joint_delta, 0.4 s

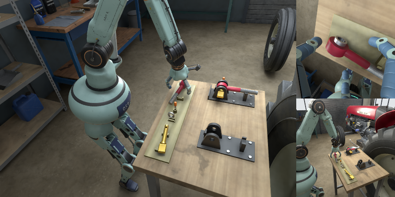R joints -12 18 135 52 20 63, 330 150 45, 5 32 -95, -18 -93 -32, 105, tips 0 -61 147, 52 30 147, -53 30 147. Torso joints 279. Base. Camera 520 -659 671, -33 68 -65, 93 37 -9

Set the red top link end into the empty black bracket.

R505517503564493429475t500509500i487493500m513493500 B500500500
